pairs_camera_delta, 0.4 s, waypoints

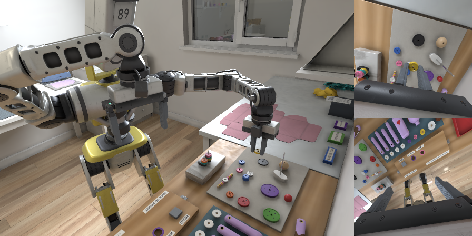R -85 31 535, 6 89 45, -84 28 -45, 110. L 296 117 809, 7 89 45, 76 24 -60, 24. Base. Camera 1369, -6 -89 -45

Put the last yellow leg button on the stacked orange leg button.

R: position x=+0 y=+0 z=+0 | L: position x=-146 y=-2 z=+11 rotation rx=+0.1 ry=-0.3 rz=+0.4 grip=-24 | base forward=+0 left=+0 turn_left=+0.0
